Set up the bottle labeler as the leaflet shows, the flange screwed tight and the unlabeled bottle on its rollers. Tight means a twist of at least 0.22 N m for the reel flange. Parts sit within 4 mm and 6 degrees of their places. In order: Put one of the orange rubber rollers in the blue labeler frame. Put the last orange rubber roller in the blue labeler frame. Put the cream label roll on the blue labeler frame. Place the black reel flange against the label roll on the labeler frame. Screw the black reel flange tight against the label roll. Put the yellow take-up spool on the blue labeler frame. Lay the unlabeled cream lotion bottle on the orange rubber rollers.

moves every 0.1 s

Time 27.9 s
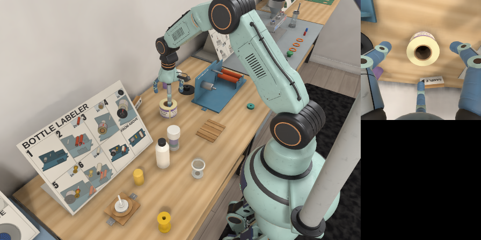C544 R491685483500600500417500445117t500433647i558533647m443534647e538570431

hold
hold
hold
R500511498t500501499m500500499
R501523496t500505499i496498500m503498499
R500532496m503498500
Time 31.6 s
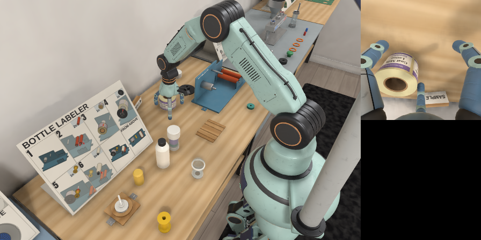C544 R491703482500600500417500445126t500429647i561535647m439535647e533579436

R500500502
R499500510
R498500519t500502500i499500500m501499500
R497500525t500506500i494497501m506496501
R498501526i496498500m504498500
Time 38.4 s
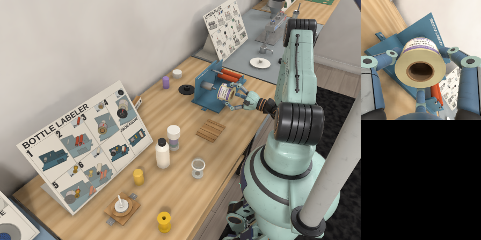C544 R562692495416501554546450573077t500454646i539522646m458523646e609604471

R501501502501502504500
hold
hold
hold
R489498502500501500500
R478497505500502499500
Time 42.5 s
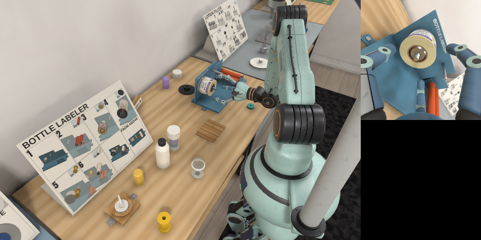C544 R552689503417521552535447577102t500441646i551530647m449529647e595589466

R514481509495495482500
R513477513496495481500
R509473516497494482500t500503500i497498500m503498500
R501470520499493483500t500505500i493496500m507496500
R493466525501491483500t500501500i498499500m502499500
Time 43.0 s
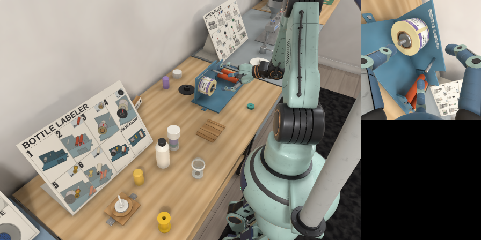C544 R557677510424550541508444583096t500444646i549528647m451528646e593566449

R481466526502489485500t500502500i496498500m504498500
R472468527503488487500t500502500i496498500m505498500
R464471527505487489500
R460474525505486491500t500506500i496498500m504497500
R456479524505485491500t500504500i496497500m504497500
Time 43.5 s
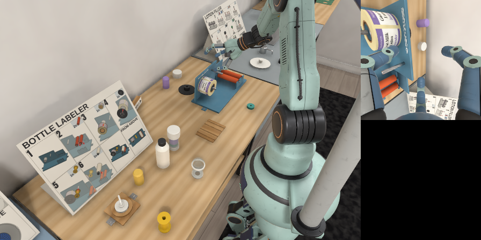C544 R541660525429565528475441576085t500447646i544525647m457525647e582561443

R455487522505485491500t500508500i496497500m504497500
R455497519504485489500t500505500i496497500m504498500
R458508515503486488500t500505500i496498500m504498500
R464517511502488487500t500505500i495498500m504498500
R471523508500490486500i495498500m504498500
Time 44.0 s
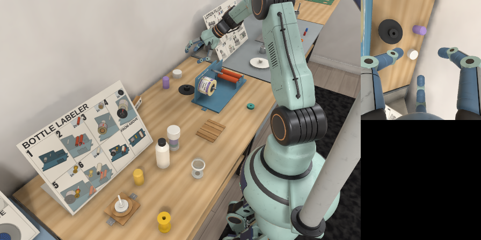C544 R519661534440578514443446562071t500456646i538522647m463521647e570570450

R478527505499491484500t500505500i495497500m504498500
R484529502499492484500t500505500m504498500
R489530499499493483500t500503500i496497499m504498499
R493530497499494483500t500510498i487492496m513492496
R497530496499494482500t500502499i496498499m503498499
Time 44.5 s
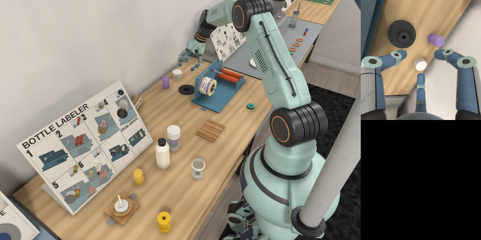C544 R512678534465594504421469552054t500464646i530517646m470517645e558583457

R499529495499495482500t500499501i502502501m498501501
R501528494499496482500
R502525494500496484500t500498501
R502519495500496487500
R502513496500498490500i501500500
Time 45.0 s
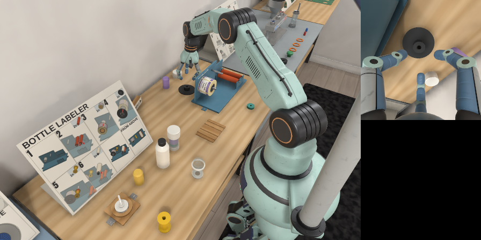C544 R513692531495600500411495545057t500463647i531519647m469518646e549593459

R501507498500499494500
R500503499
hold
hold
R499508498
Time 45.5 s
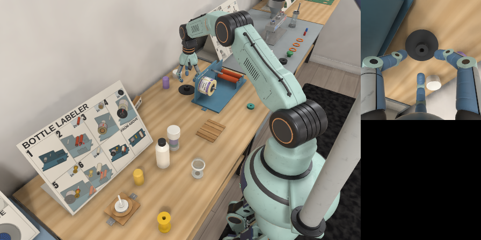C544 R514693531500600500410500544057t500463647i532518647m468518646e547595459

R499517496t500504500i496498500m503498500
R499525496t500507498i491495498m508495498
R499527498t500504500i496498500m503498500
R500523499t500505499i495497499m505497499
R500515500t500512497i487492495m513492495
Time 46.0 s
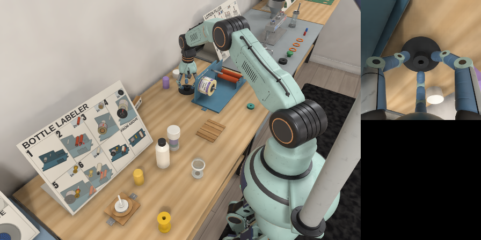C544 R513705529500600500410500544045t500469646i526515646m473515646e546600460

R500508500t500502500i497498500m503498500
Rt500497502i504502502m496502502
Ri509505503m492505503
Rt500504501i498499502m502499502
Rt500504499i497499499m503499499
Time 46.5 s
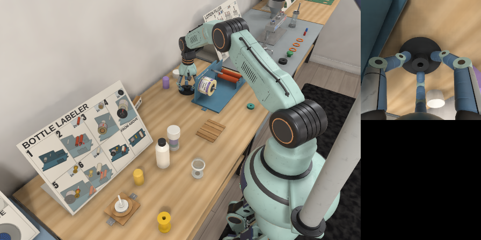C544 R513707529500600500410500544043t500471647i526515647m474514647e545601461

Rt500511496i485492494m514492495
Rt500505500i495497500m505498500
Rt500502501m502499501
Rt500506498i493496497m508496497
Rt500516491i480488487m520488487
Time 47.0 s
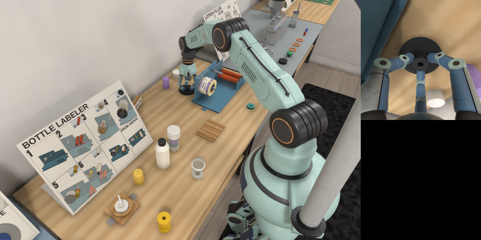C544 R513707529500600500410500544028t500477646i519511646m481511646e545601461

Rt500523486i471483478m529483479
Rt500522488i473484481m528484481
Rm527485482
hold
hold
R500487500500500501500
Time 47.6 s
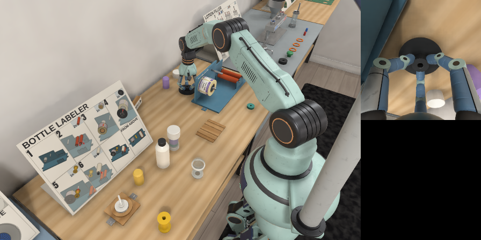C544 R513707529500600500410500544025t500479645i517510644m482510645e545601461

R499474500500500502500
R498465502501501508500
R496463503501502515500
R496462504502502518500
R497463503502503519500
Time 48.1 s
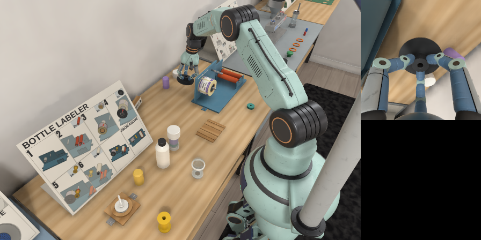C544 R511690531481598503413482546025t500479645i517510644m482510645e552588457

R499464501502503518500
R502463499503503518500
R508462496504504518500
R514462491504505519500
R523464486504505518500i475484482m528486482
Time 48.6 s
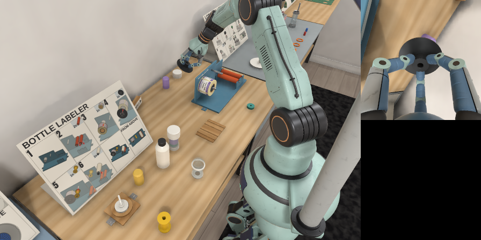C544 R513669529450586512428451550025t500479645i517510644m482509645e563571449

R531466482504506517500
R537474478504508515500
R542483475504509514500
R542495474504508512500
R542505475504508511500
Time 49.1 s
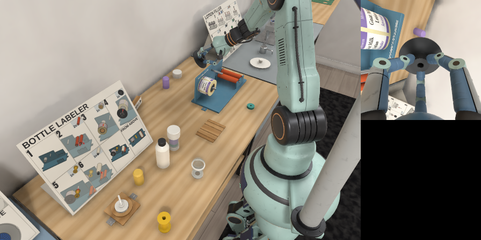C544 R533657517431567528453430554025t500479645i517510644m482510645e577556435

R539514477503508511500
R535520478504507512500
R532525479505506513500
R528529480505505514500
R523533482506504515500
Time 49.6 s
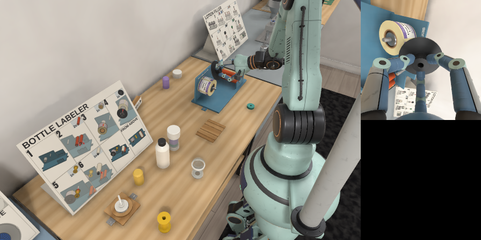C544 R551668505422547542479417552024t500479645i517510644m482510644e589560442

R518534484508504515500
R512534486508505516500
R507534488509505517500
R502532490509504515500
R500529492508503514500
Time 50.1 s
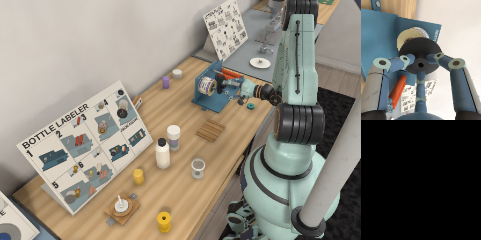C544 R557684498417515554508408539024t500479645i517510644m482510644e601588465

R498522495507503512500
R498515496505502508500
R498508497502501504500
hold
hold
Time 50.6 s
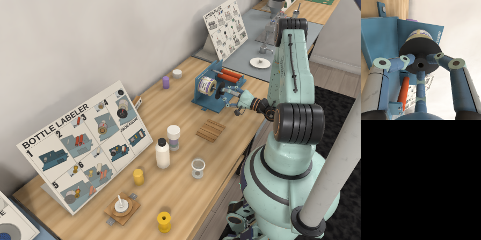C544 R556691497418501557521407531024t500479645i517510644m482510644e602604472

hold
R499500501
R498500502
R496500503
R495501503
R495501503
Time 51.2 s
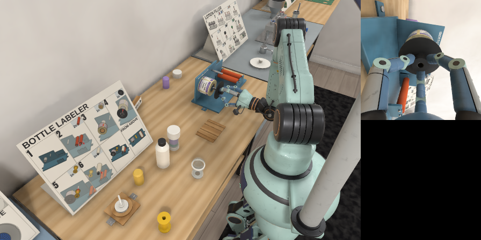C544 R554691498418501557521407532024t500479645i517510644m482510644e600604473

R496500502
R496500503
R496501503
R496501503
R495500503
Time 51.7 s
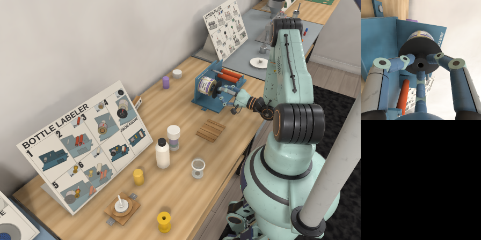C544 R552692499418501557521407532024t500479645i517510644m482510644e597605473

R495500503
R496500503
R496500503
R496499503
R495499503
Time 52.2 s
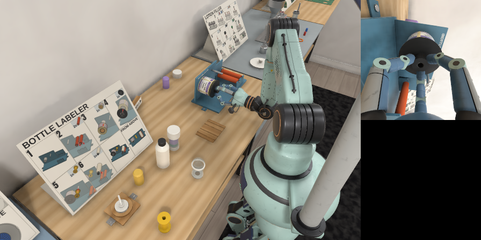C544 R550692501418501557521407532024t500479645i517510644m482510644e595604473

R495500503
R496500503
R496500503500499500500
R500500500500500500500
hold
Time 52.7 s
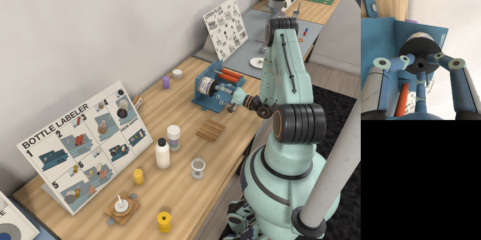C544 R549691502418501557521407532024t500479645i517510644m482510644e593604473

hold
hold
hold
hold
R500500500501499500500
R499500500498499502500
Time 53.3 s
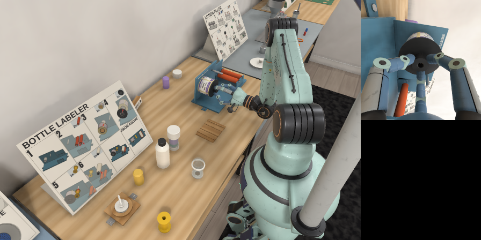C544 R549691502417501556521407532024t500479645i517510644m482510644e594605473

R499500500483500512500
R499500500467500523500
R499500501459499528500
R500500501458499529500
R500500501459500528500
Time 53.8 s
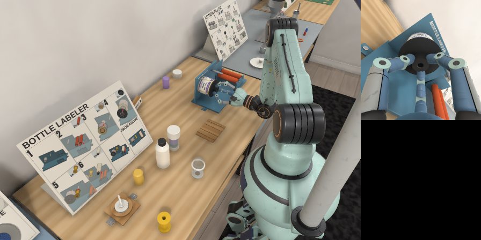C544 R549692502417500556551461576024t500479645i517509644m483510644e594605473

R499500501459500528500
R499500501458500529500
R500500501458500529500
R500500501459500528500
R500500501458500528500
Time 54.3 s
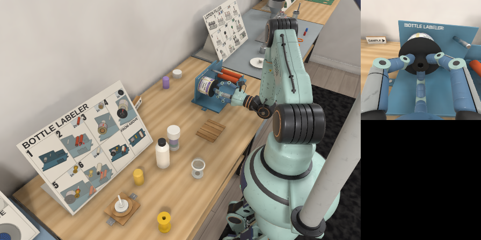C544 R549692502417500556548552570024t500479645i517509644m483510644e594605473

R500500501458500528500
R500500501459500528500
R500500501459500528500
R500500501458500529500
R500500501459500528500
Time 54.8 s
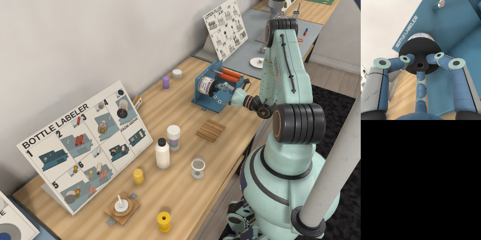C544 R549692502417500556504600506024t500479645i517510644m483510644e594605473

R500500501459500528500
R499500501458500528500
R499501501458500528500
R500501501458500528500
R500500501462500526500i473485482m527484482
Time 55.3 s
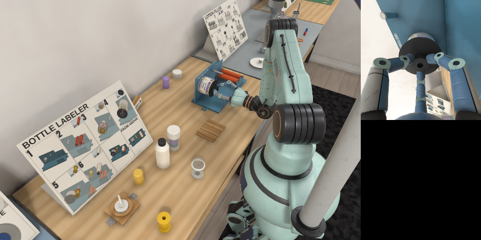C544 R548692502417500556457564436024t500479645i517510644m483510644e594605473

R500500501476500516500
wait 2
R500501501500500500500
hold
Rt500516493i479488488m521488487
R502500499t500505498i493496497m508496497
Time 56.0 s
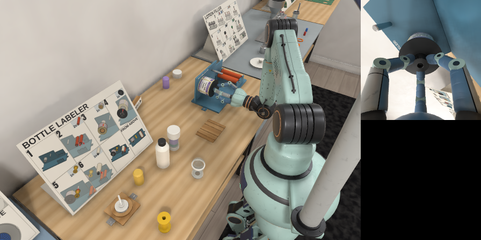C544 R548692502417500556451550428025t500479645i517510644m482510645e594605473

R504499498502500498500t500499500i501500500m500501500
R503499498517500488500t500497500i502501500m498502500
R503500498533501478500t500495500i504502500m496502500
R502500499540501473500t500490500i509504500m492505500
R500500500543500471500t500492501i510505501m492505501
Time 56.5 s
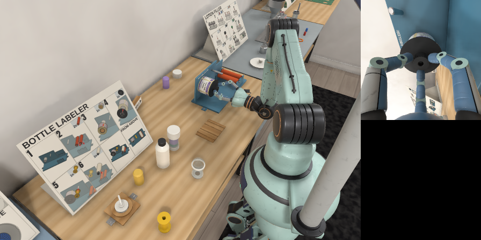C544 R550692501418500557470585456037t500473645i522513645m477513645e595605473

R499500500542500471500i507503501
R500501499542500472500t500498501
R500500499541500472500
R500500500541500472500
R500500500541500472500
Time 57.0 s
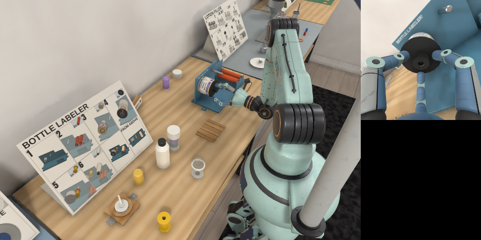C544 R550692501417500556522592532050t500467646i529516646m472516646e595605473

R500500500542500472500
R500500500541500473500
R500500500542500472500
R500500500542500471500
R500500500541500472500
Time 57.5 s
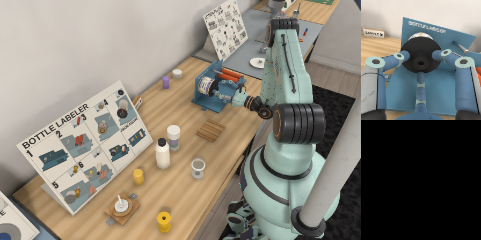C544 R550692501417500556555521581050t500467646i529516646m472516646e595605473

R500500500541500473500
R500500500542500472500
R500500501542501471500t500505499i493496498m507496498
R500500501542501471500t500504500i496499500m503498500
R499500500542500472500t500504501i497499501m503498501
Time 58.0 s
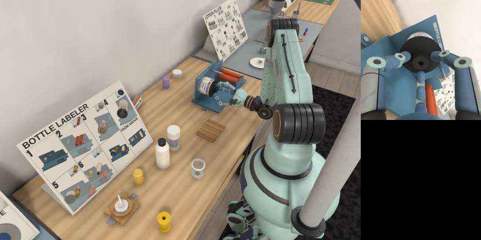C544 R550692501418500557542432561042t500471646i525514645m475514645e595605473

R499500500538500474500t500508501i493497501m506496501
R499500501522500485500t500511501i491494501m509495501
R499500501502500498500t500505498i494496498m506497498
R499500500482500512500t500513494i484491492m516491492
R499500500467500523500t500520489i475486484m524486484
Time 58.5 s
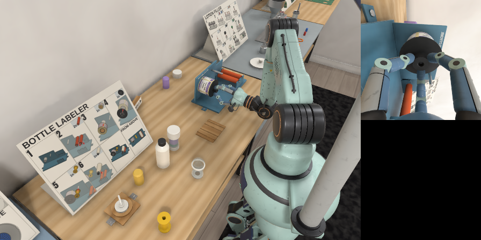C544 R549692501417500556529415543027t500479646i519510646m482511646e594605473

R500500500460500527500t500524487i471485480m527483481
R501500500459499528500t500524487i471484480m528482480
R501500500458500529500i470484479
R501500500458500528500i470484480
R501500499459500527500
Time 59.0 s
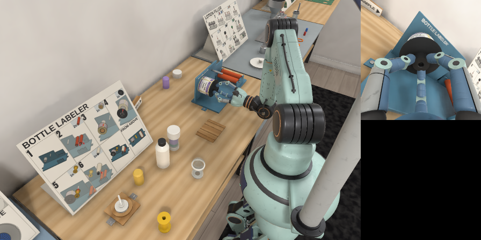C544 R549692502417500556556491582024t500480645i518510645m483511645e594605473

R501500500460500528500
R501500500459500528500
R501500500459500528500
R501500499459500528500
R501500499459500528500
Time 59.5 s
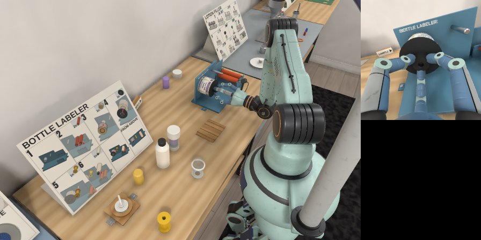C544 R549692502417500556537576554024t500480645i518510645m483511645e594605473

R501500500460500527500
R501500500459500528500i470485480m527481480
R501500500458500528500
R501500499459500528500
R501500499459500528500
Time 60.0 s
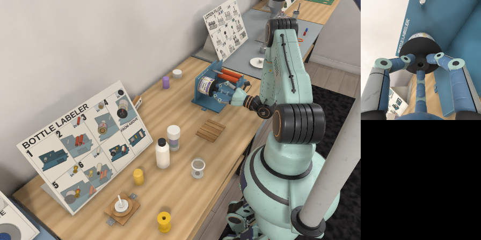C544 R549692502417500556488598482024t500480645i517510645m482510645e594605473

R500500499459499528500
R501500499459499528500
R501500499461500526500
R500500499475500516500
R501500499491500506500
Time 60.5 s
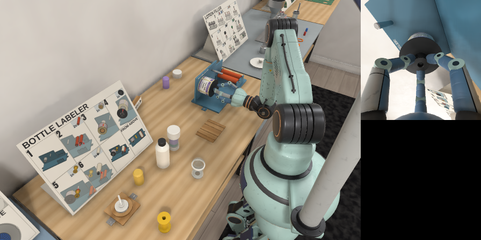C544 R549692502417500556452551429024t500480645i517510645m482510645e594605473

hold
hold
R501500499500500500500t500512495i484491492m515490492
R502500498502500498500t500501500i499500500m501500500
R502500498517500488500t500498500i502501500m498501500
R502500499534500478500t500496500i503502500m497502500
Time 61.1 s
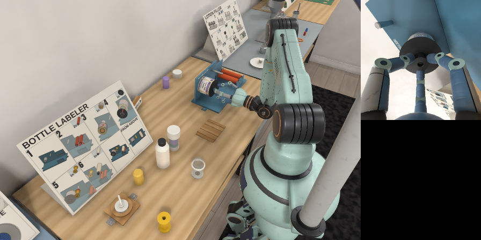C544 R549692501417501556455560434028t500478646i519512646m480510646e594605473

R501500499541500473500t500491500i509504500m492505500
R500500499543500471500t500489500i510505500m491506500
R500500500542500471500t500493500m493505500
R500500500541500472500i503502500m497502500
R500500500543500471500
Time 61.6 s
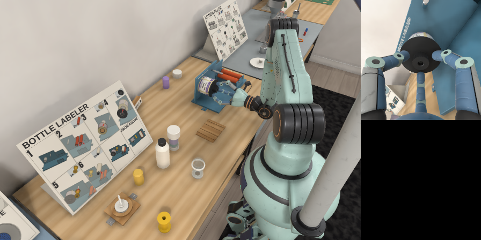C544 R549692501417500556502600502050t500467646i529517646m471516646e595605473

R500500500542500472500m500500501
R500500500541500473500
R500500500541500473500
R500500500542500472500
R500500500542501471500
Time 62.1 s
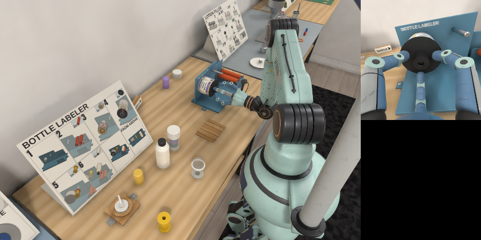C544 R549692501417500556546556569050t500467646i528517646m471517647e595605473

R500500500541501472500
R500500500541500472500
R500500500542500472500
R500500500542500471500i501500500m501500499
R500500500541500472500t500505499i494496499m508496498
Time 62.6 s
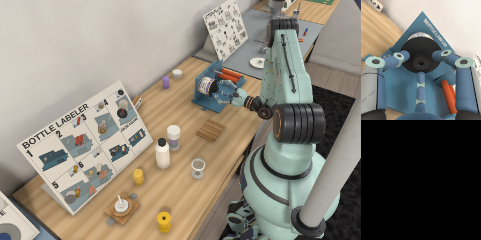C544 R549692501417500556553465577050t500467646i528516646m471516647e594605473

R499500500541500472500t500504501i497498501m504497500
R499500501542500472500t500504501i497498501m503498501
R499500501539500474500t500508501i493496501m507496501
R499500500522500485500t500504499i495497499m505498499
R499500500503500498500t500513495i484491493m516491493
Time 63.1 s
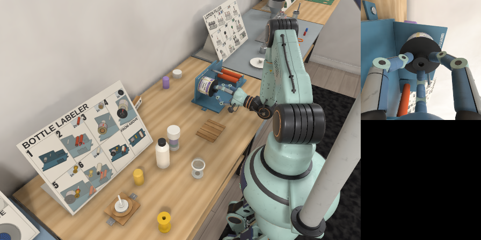C544 R549692501417500556523408533032t500476647i521512647m480512647e594605473

R500500501482500512500t500505500i495497500m505497500
R500500500466500522500t500498501i501501501m500500501
R500500500460500527500t500508497i488495495m511492494
R499500500458500529500t500518490i475488484m523484484
R499500500459500528500t500524486i469484478m529481478
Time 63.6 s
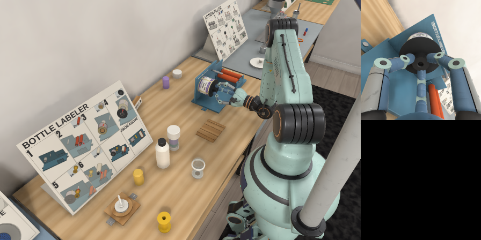C544 R549692502417500556550455574025t500479646i518510645m483511646e594605473

R500500500458499528500t500523487i470484479
R500500500459499528500t500522488i471485480
R500500499459500528500
R500500499459500528500
R500500500459500528500
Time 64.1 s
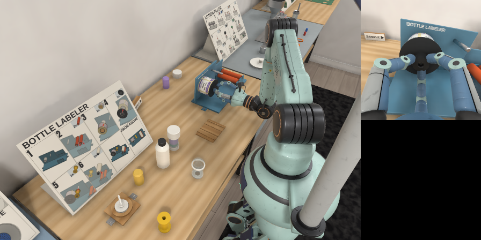C544 R549692502417500556550545574024t500480645i518510645m483511645e594605473

R501500499458500528500
R501500499459500528500
R500500500458500528500
R500500499459499528500
R500500499459500528500m527481480
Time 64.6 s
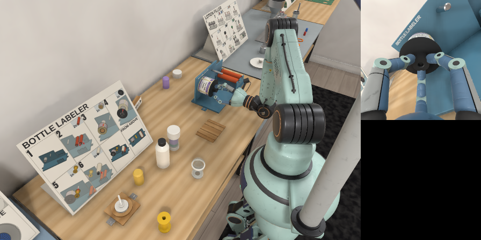C544 R549692502417500556509599513024t500480645i518510645m483511645e594605473

R500500500459500528500
R501500499459500528500
R501500499459500528500
R500500500458500528500
R500500499461500526500
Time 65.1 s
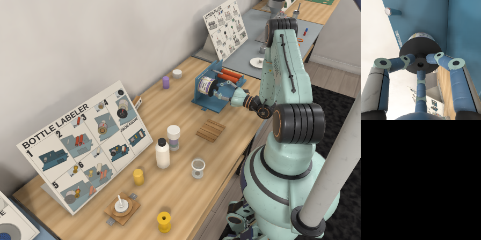C544 R549692502417500556461571442024t500480645i518510645m483511645e594605473

R500500499476500517500
R501500500492500506500
hold
hold
R501500499500500500500t500517492i477489487m521485486
